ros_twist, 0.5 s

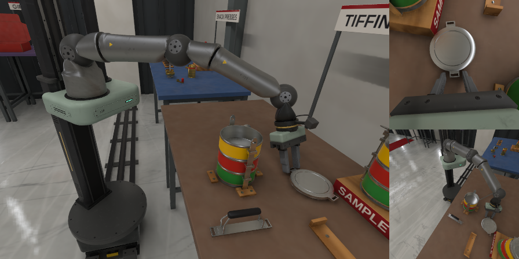R 822 136 19, 36 -20 -91, -50 -87 0, 40. Base. Camera 804 -472 428, -43 76 -48, 86 51 4

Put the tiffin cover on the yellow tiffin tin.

twist: {linear: {x: 0.000, y: 0.000, z: -0.001}, angular: {x: 0.00, y: 0.00, z: 0.00}}
gripper: {position: 0.000}
cmd_vel: {linear: {x: 0.000, y: 0.000}, angular: {z: 0.000}}
